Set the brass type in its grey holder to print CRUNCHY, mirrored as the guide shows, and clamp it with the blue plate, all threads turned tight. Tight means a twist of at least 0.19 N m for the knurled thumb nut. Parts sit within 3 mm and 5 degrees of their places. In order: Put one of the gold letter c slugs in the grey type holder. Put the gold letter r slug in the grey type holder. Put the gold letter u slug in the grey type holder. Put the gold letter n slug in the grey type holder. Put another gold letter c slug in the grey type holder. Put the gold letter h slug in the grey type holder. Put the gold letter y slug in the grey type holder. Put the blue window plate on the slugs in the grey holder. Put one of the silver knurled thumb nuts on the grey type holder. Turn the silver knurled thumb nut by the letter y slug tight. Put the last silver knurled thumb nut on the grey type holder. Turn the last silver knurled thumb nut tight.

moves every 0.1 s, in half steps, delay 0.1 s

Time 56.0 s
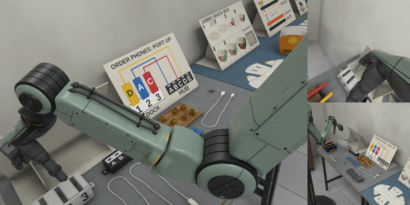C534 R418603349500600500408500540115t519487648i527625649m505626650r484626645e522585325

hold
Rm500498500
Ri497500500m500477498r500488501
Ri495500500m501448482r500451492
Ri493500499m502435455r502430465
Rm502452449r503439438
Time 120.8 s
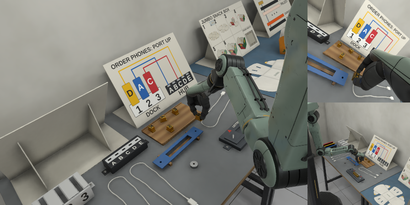C534 R528645440501600498437502578007t520538649i521574650m508555575r487551568e554599336

R612500464495496493500
R612500464493494493500
R602502466493496493500
R581502473493498495500
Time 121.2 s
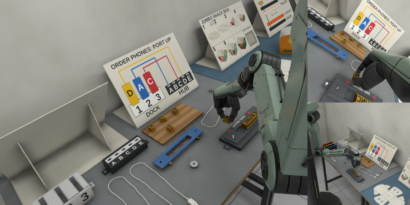C534 R553645431505600495435507575007t520538649i521574650m508555575r487551568e556599332

R553502481495498495500
R527506492
R510508497
hold
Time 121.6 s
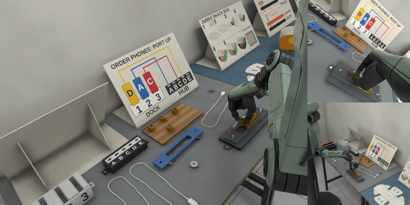C534 R563646428507600493434510574007t520538649i521574650m508555575r487551568e557599332

hold
hold
R500506502
R502512502t502511497
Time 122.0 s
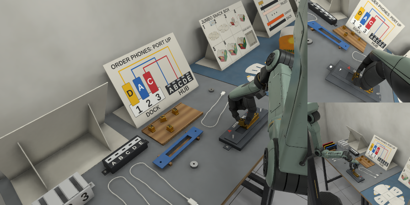C534 R563647428507599493434510574007t520538649i521574650m508555575r487551568e557599332

R502516502500502500500
R502518500
R500518500
R500512500
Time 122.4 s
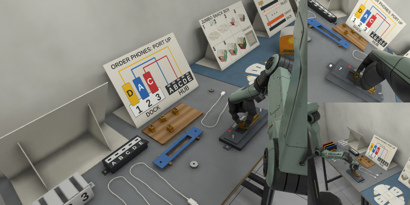C534 R563651428507599492435510575007t520538649i521574650m508555575r487551568e557599332

R500508500
R500506500
R498502502
hold
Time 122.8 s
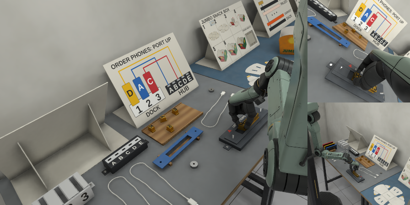C534 R563653428507599492435510575007t520538649i521574650m508555575r487551568e557599332

R500500500505500505500
R502502498511500510500
R505504497512500512500
R505506497513500510500
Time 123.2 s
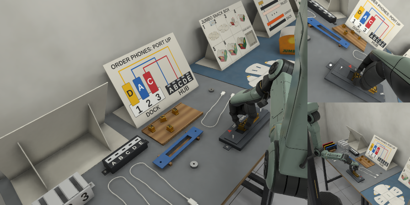C534 R563653428502600497434504575007t520537649i521573650m508554575r487551568e556599330

R504504499509500507500
R504502501
R504502501
hold
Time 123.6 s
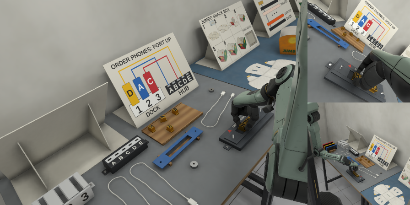C534 R564654428498600503434497575007t520537649i522573650m508554575r487551568e556600328

hold
R500500500t502509498i501492498
Rt500503499i500497499
Rt500499500i500501500
R500496500
R500488500t500499500i500501500
R498478500t500499500i500501500
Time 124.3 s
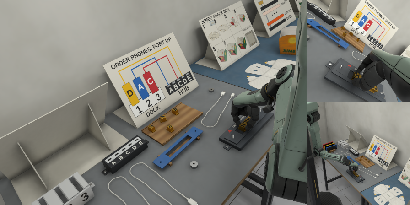C534 R564653428498600503434497575010t520536649i521575651m508554575r487551568e556600328

R494472501500498500500t500498500i500502500
R483474506500492500500t500499500m500498503r500499503
R461484517500482500500i499501500m500500505r500497507
R435494527500472502500m500499506r500497508
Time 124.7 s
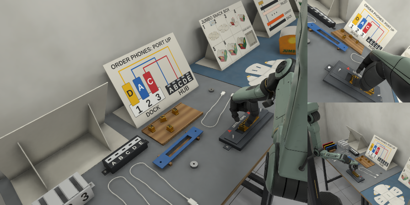C534 R563648429498600503432497574012t520534649i521577651m508554576r487551568e556600329

R414500538500464502500t499501500m500497507r500498508
R399500544500456500500m500498506r500500505
R390500547500452500500m500499505r500500503
R390498547500454502500r500500502
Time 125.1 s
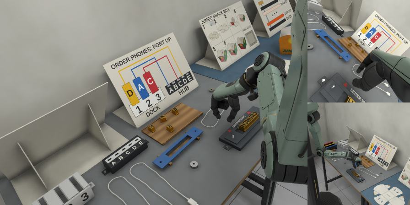C534 R545648436498600502415497553010t520535649i521577651m508551584r487548578e557599340

R390498547499454504500m500500503
R390498547500452502500m500501502
R390500547502452502500m500501502
R390498545502454502500m500501502
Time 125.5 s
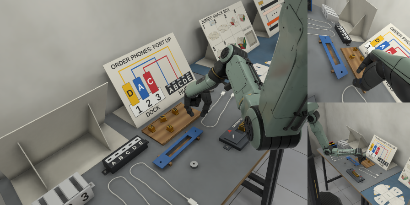C534 R521648446498600500402498520010t519535649i521577651m508551588r487548580e554594359

R401498540500458502500
R414498536500464502500
R425498532502468502500
R435498529502472502500
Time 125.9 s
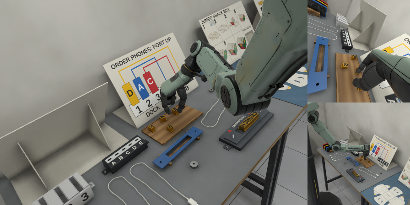C534 R499648455498600499401498488010t519535649i521577651m508552590r487548580e545583380

R448500523502478502500
R468506514502486502500
R487508504
R498504502
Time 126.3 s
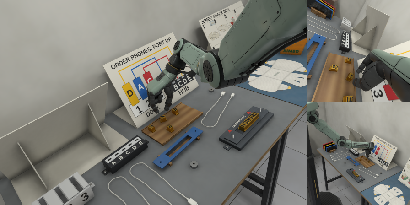C534 R488648460497600499404497472010t519535649i521577651m508552590r487548580e538572393

hold
R500500498500500500500
hold
hold
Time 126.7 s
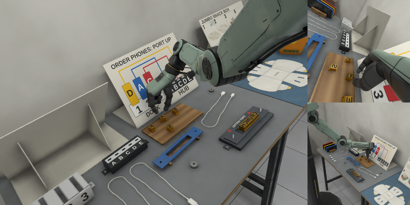C534 R487649460497600499404496471010t519535649i521577651m508552590r487548580e537572394

R503502494
R504504488
R504512484
R502518484
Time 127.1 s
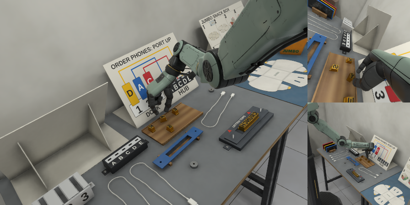C534 R488649459497600499404497471010t519535649i521577651m508552590r487548580e538573392

R501522490
R501522496
R500516500500502500500
R500510500
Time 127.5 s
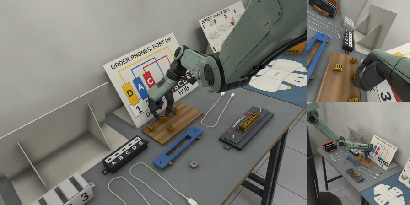C534 R488654456497600499404497471010t519535649i521577651m508552590r487548580e538574391

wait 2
R500500500
hold
Rt500502500i500497500
Rt500506500i501493500
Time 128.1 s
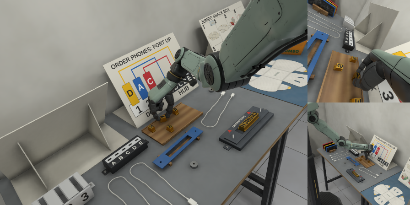C534 R488655456497600499404497472010t519535649i521577651m508552590r487548580e538574391

hold
Rt500502499i500497499
Rt501506498i501494498m500500498r500500499
Rt501510497i502490497m500499496r500500496
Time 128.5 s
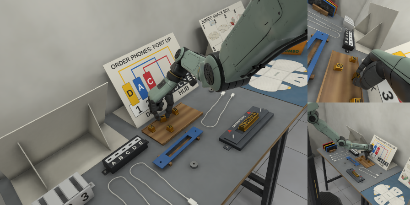C534 R488655457497600499404497472007t519537650i521574651m508552590r487548580e538574391

Rt501512497i502489497
Rt501512497i502488497m500500496r500500496
Rm500500496r500500497
Rm500500496r500500497
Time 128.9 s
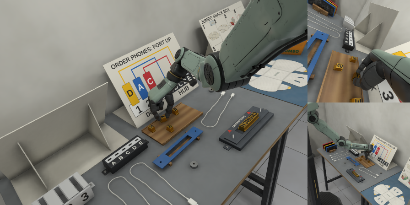C534 R488655456497600499404497472006t519537649i521574651m508551586r487548576e538574391

Rm500500496r500500497
R500498500m500500496r500501497
R500488500
R500476500t502512497m500500497r500501497
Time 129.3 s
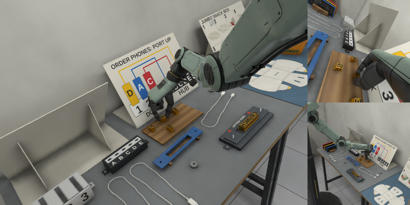C534 R488655456497600499404496472006t519537649i522573651m508552581r487548572e538574391

R502460498
R507452497500502500500m500501498r500501498
R522466489500510498500
R541484480500520498500m500502498r500502499
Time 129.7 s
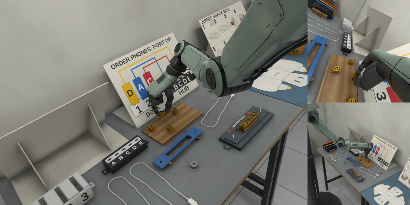C534 R488649457497600499404497472006t519537649i522573651m508552578r487549569e539577388

R561496470499528496500
R574498466499532496500
R582500461501536496500
R595502457501544494500
